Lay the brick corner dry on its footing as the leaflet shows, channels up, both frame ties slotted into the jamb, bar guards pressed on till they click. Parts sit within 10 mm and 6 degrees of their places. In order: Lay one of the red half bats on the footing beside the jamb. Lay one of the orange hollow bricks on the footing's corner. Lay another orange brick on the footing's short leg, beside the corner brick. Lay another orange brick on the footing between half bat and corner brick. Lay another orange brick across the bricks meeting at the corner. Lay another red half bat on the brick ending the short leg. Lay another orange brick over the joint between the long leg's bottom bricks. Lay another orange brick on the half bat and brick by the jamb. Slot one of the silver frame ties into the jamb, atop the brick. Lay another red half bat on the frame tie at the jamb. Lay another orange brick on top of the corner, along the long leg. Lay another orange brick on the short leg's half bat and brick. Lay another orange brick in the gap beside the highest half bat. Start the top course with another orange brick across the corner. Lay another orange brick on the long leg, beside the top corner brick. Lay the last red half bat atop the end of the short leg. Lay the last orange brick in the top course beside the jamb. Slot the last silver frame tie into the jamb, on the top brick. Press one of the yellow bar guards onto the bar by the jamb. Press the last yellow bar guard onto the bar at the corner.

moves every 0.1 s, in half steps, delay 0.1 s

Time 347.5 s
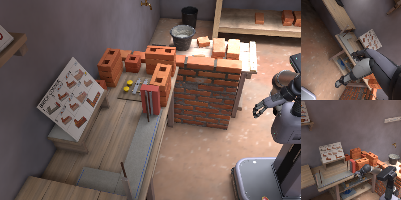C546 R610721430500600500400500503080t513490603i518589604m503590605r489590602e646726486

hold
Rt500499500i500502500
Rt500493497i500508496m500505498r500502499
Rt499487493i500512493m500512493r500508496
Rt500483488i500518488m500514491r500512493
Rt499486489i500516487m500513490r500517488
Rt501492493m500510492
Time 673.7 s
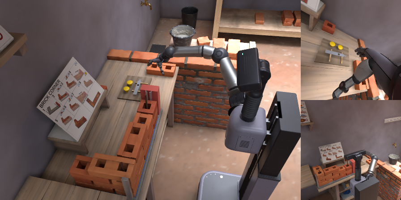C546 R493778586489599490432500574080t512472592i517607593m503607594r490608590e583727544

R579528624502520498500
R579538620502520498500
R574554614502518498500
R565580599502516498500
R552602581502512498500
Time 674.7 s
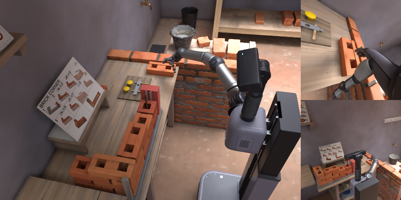C546 R514810620490599493446501584080t512472592i517607593m503607594r490608590e580749550

R502528498
hold
hold
hold
hold
B501495506
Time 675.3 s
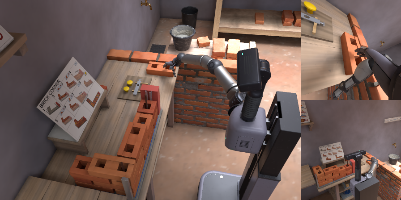C546 R514816620490599493446500584080t512472592i517607593m503607594r490608590e579751550

B503486516
B505476529
B508466540
B510458551
B513450560
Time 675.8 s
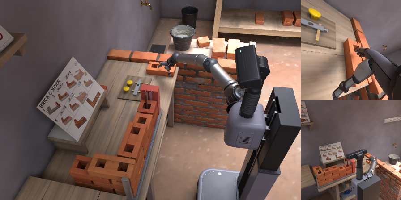C546 R499815622490599492438500579080t512472592i517607593m503607594r490608590e567751560

B515444568
B517438574
B518435579
B519432582
B519432583
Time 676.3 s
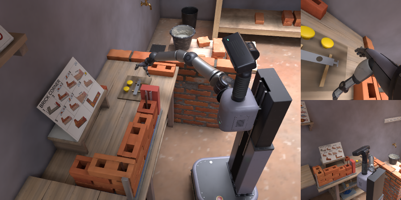C546 R453816620493599490420500560080t512472592i517607593m503607594r490608590e535751577

B518433582
B518435579
B517438574
B515444568
B512451560
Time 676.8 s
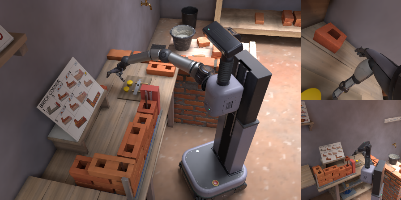C546 R406816604496599488407500536080t512472592i517607593m503607594r490608590e497751586

B510459550
B508467539
B506477528
B503487516
hold
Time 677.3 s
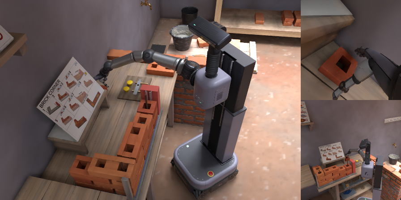C546 R384816590498599488402501521080t512472592i517607593m503607594r490608590e479751586

hold
hold
hold
hold
hold
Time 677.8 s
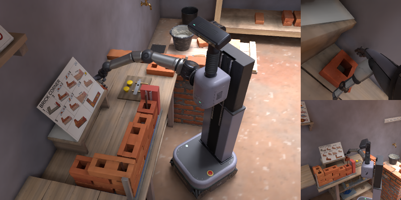C546 R384816589498599488402500521080t512472592i517607593m503607594r490608590e479751586

hold
R502518498
R500538496
R500554496
R500554496
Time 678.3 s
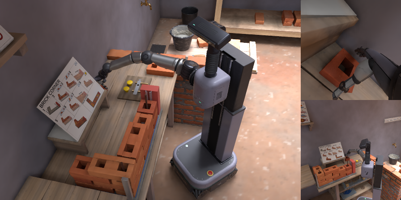C546 R383820589498599488402501521080t512472592i517607593m503607594r490608590e478754584

R502538498
R504520498
hold
hold
hold
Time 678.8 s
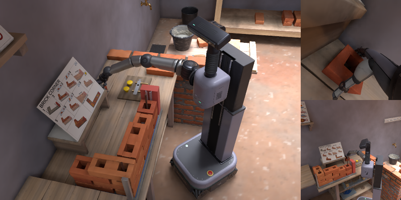C546 R383826589498599488402500521080t512472592i517607593m503607594r490608590e478757583

hold
Rt500505504i500493505m500495504r500495504
hold
Ri500494505m500495504r500495504
Ri500499500m500495504r500495504
Rt501502501m500495504r500495503
Rm500499500r500499500
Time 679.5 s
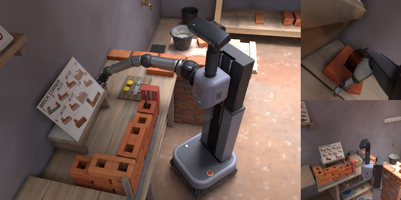C546 R383825589497599488402500521080t512477596i517604596m503601599r490602595e478757583

Rt500503502r500500499
Rt500503502
Rt500503502i500501500
Rt500504502r500501500
hold
Ri500499500
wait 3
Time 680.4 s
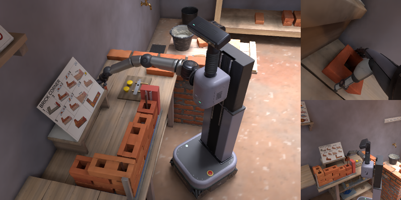C546 R383826589498599488402500521080t513483600i518604594m503602598r489604594e478757583

Rt500507502i500494503m500496501r500497501
Rt501520505i500487506m500492502r500495502
Rt502532505i499482507m500488503r500495502
Rt501529504
R504496500t501527504m500488503r500495502
R502494500t500525504i500483506
R502492500
R504488500m501488503
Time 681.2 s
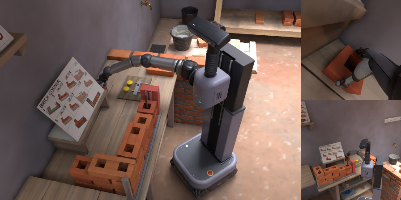C546 R383825589498599488402500521080t513491602i517601596m503600598r489601595e478757583

R504484498
R504480498
R504474498
R504460500
R504442500
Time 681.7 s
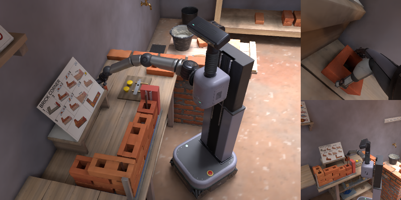C546 R383824589498599488402501521080t513489602i518600596m503599599r489600595e478755584

R504410500
R504382498
R506358500t499527503i500486505r501497502
R512348501
R518344503
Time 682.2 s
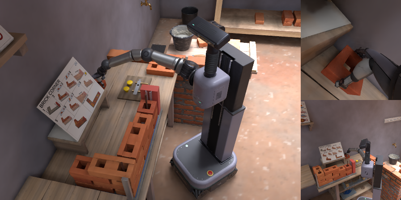C546 R383805589498599488402500521080t513489602i518599597m503599599r490600596e481744587

R522342505r500495502e529440520
R528344506
R535346510
R541348512
R543348514
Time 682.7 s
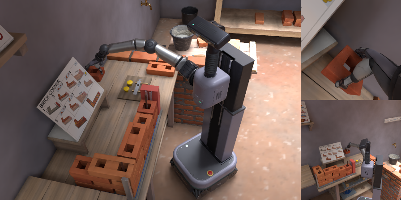C546 R387776591498599488402500521080t513489602i518599597m503599599r490600596e488732591

R545348514
R545350514
R543364512
R536388508
R526420505
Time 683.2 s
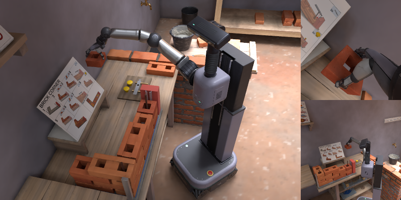C546 R395749594498599487402500521080t513489602i518599597m503599599r490599596e492723590

R516452501
hold
hold
R506492498
Rt500527503i499488504m500490502
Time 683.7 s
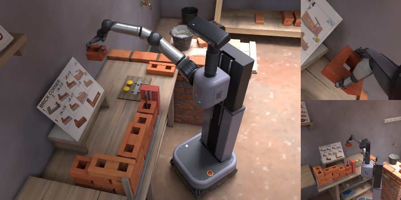C546 R397742594498599488402501521080t513489602i518599597m503599599r490599596e492721588

hold
hold
B501502499
B504507497
R506492498502500502500 B507512495
B509517493
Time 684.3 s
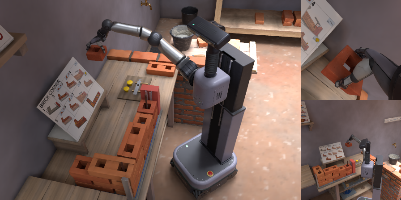C546 R398742593498599487402500522080t513489602i517599597m503599599r489599596e493721587

R506492494 B512521491
B515526489
B518530487
B520535485
B522539483
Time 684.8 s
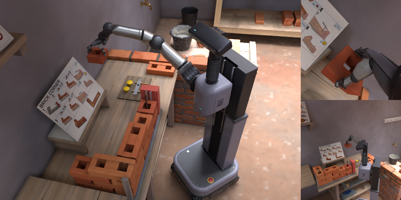C546 R401742585497599488403500526080t513489602i517599597m503599599r489599596e496721574

B524543481
B527547479
Rt498527503i500488505m501489502r501496502 B529550478
B531553477
B533556476
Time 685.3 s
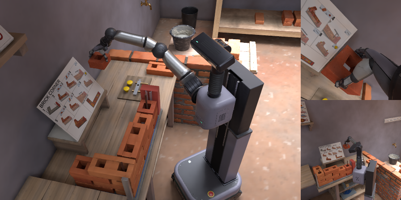C546 R405742569496599489406500533080t513489602i518599597m503599599r490600596e499721552

B535559474
B536561473
B537563472
B538564472
B539566471
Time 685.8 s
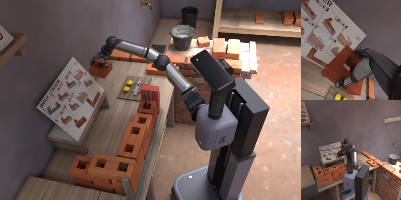C546 R409742549495599489409500542080t512489602i518599597m503599599r490600596e501721523

B540567470
B540568470
B540568470
B540568470
B540567470
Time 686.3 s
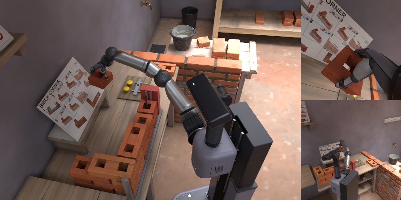C546 R412742526494599490414500552080t512489602i518599597m503599599r490600596e500721491

B539566471
B539565472
B538564472
B537562473
B535560474
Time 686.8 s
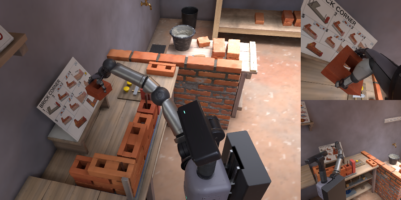C546 R411742505493599490420500560080t512489602i518599597m503599599r490600596e496721460

Rt500527503i500488504r500495502 B534558475
B532555475
B530552477
B528548479
B526545481
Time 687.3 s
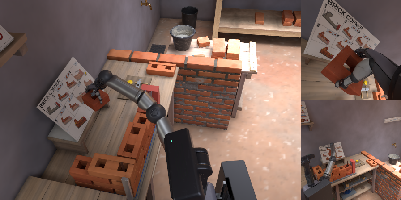C546 R409742486492599491425500567080t513489602i518599597m503599599r490600596e490721435

B524541482
B521537484
B519532485
B516528487
B513524490
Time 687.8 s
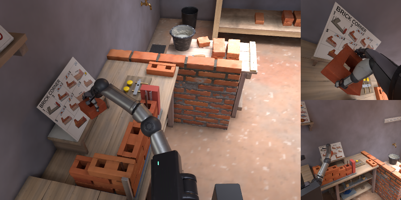C546 R407742475491599492429500571080t513489602i518599597m503599599r490600596e484721419

B510519492
B508514494
B506509496
B503505498
hold
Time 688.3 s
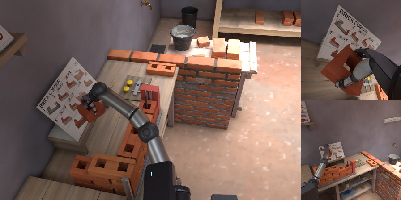C546 R406742471491599492431500572080t513489602i518599597m503599599r490599596e482721413

Ri500489504m500488502r500496502
hold
hold
hold
R499490480500508500500
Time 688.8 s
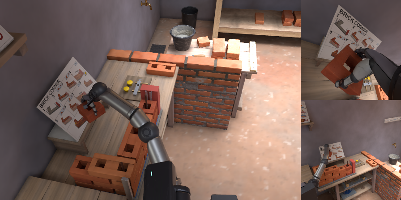C546 R406742471491599492431500572080t513489602i518599597m503599599r490600596e482721413

R494488464500518500500
R487484441500530500500
R482480421502540500500
R479478409502546502500
R479478405502550502500
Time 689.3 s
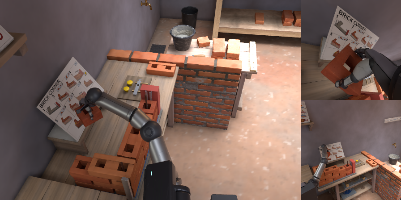C546 R403740460490599493446500584080t513489602i518599597m503599599r489600596e486714409

R479480405500550502500
R479480405500550500500e473456443
R477482403500550500500
R477480403500550500500
R477482403500552500500
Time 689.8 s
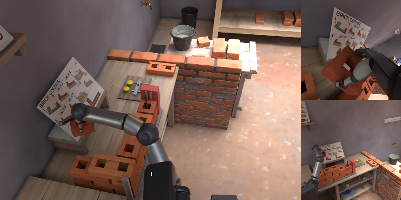C546 R398738442488599497478500598080t513489602i518599597m503599599r489600596e481705397

R477492403500552500500
R477522405500550500500
R477554407500548500500
R480588419500542500500e452508459
R484610433500536500500e456514472
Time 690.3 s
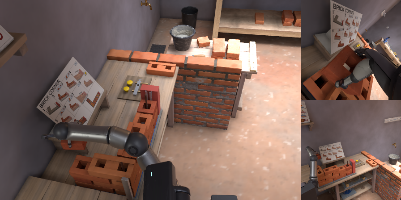C546 R392744424488599501512500599080t513489602i518599597m503599599r489600596e470702384

R492624454500524500500e463520490
R499630476
R503620490t498527503i500490504m501487503r501496502
R506602496
R504578496
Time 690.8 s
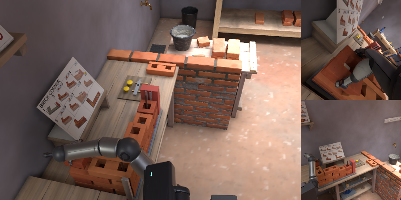C546 R391770419488599503523500597080t513489602i518599597m503599599r490600596e464706383

R504558496
R504538496
R504526498
hold
hold
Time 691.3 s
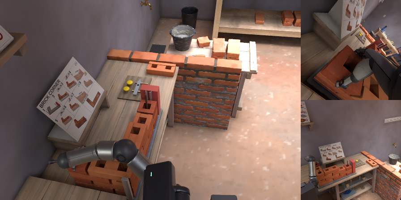C546 R391780419488599502523500597080t513489602i518599597m503599600r490600596e461708383

hold
R502500498t500521503i500492503m500490502r500497501
Rt500507502i500497501m500497501r500499501
Rt500499500i500501500m500501500r500501500
Rt500498499i500502499m500502499r500502498
Rt499498498i500503497m500503497r500503497
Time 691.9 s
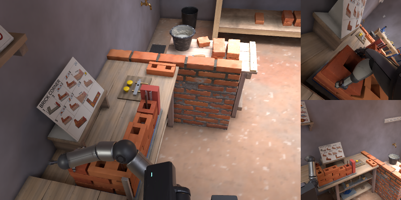C546 R391780419488599503522500597080t512487601i518601596m503600599r490601596e461708383

Rt503497498i500504496m500504496r500504496
Rt501488493i500506496m500507495r500506495
Rt497487493i500506497m500505497
Rt498492494i500503499r500503498
Rt500496496i500499501
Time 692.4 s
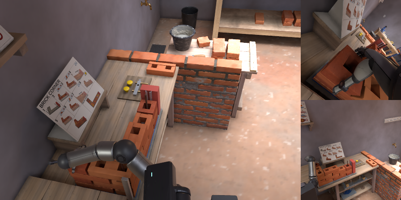C546 R391780419488599503523500597080t512474594i518608591m503607594r490608590e461709383

R502494498t501498498
R502472498e510494505
R502444498e518488505
R500408506500498502500e528480506
R499390520500494504500e532480508
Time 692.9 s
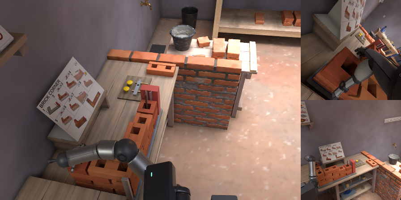C546 R391774419488599502522500597080t513472592i518607592m503607594r490608590e463707384

R497422552500484508500e534490528
R494474582503476512500e531506546
R493520589503474514500
R494540572503478512500
R496532540
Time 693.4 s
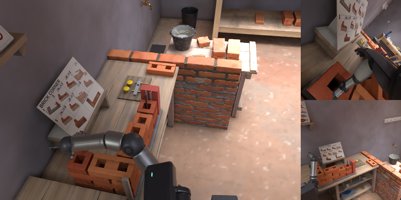C546 R389768432481598501509501600080t513472592i518607592m503607594r490608590e469708391

R499518516
hold
hold
hold
hold
B500499500
